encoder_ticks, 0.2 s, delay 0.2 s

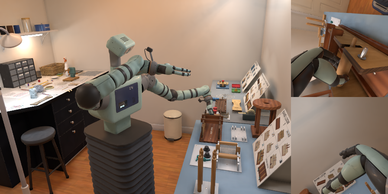R joints 101 61 -55 129 -151 77 -43, 421 14 582, 31 92 -22, 94 -34 -7, 81, tips 13 -10 103, 18 89 104, 3 90 105. L joints 5 51 43 51 116 -113 -95, 320 663 87, 47 17 -87, -34 94 0, 21, tips 13 -21 104, 20 -55 105, 5 -56 105. Torso joints 337. Base. Camera 948 -880 818, -61 73 -33, 78 62 -6
3193,2747,1426,3520,327,2925,1564,81,13,-10,103,18,89,104,3,90,105,2103,2629,2543,2632,3368,760,965,21,13,-21,104,20,-55,105,5,-56,105,337,0,0,2048

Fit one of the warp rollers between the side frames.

3194,2747,1426,3520,327,2925,1564,81,13,-10,103,18,89,104,3,90,105,2119,2619,2541,2589,3338,781,916,7,14,-40,98,18,-43,102,5,-47,101,337,0,0,2048
